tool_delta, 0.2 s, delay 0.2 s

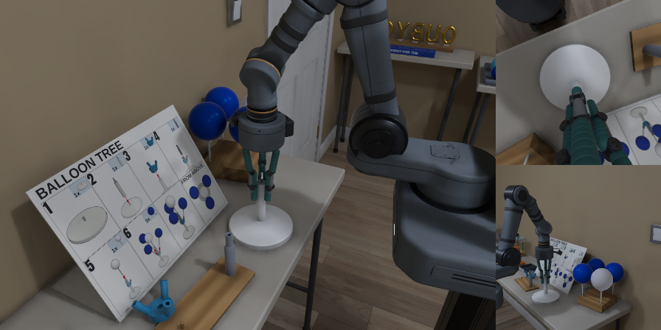R 27 551 753, 0 100 0, -10 0 -99, 21. Base. Camera 1440, 0 53 85, 100 1 0

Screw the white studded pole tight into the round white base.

R499500500500500500519
